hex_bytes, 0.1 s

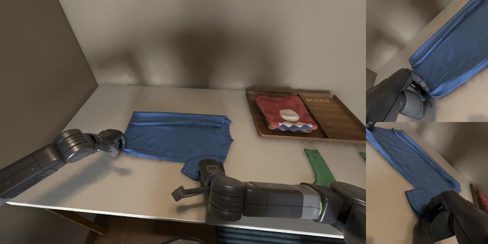R 67 537 231, -1 100 7, -5 -7 100, 5, tips 17 43 119, 21 60 123, 4 66 123, -13 67 122, -28 69 109. L -258 537 358, 2 100 7, -22 7 -97, 6, tips 17 -43 119, 20 -61 123, 4 -66 123, -12 -67 121, -27 -69 109. Base. Head 6 41. Camera 1330, -1 72 69, 100 1 0

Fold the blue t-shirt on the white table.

80480F7FD800800800FFF8008008008008008008007F38038007EB8008008008008017F57FC800800800FFF80080080080080080080080D80280080080080380F800800800800800800
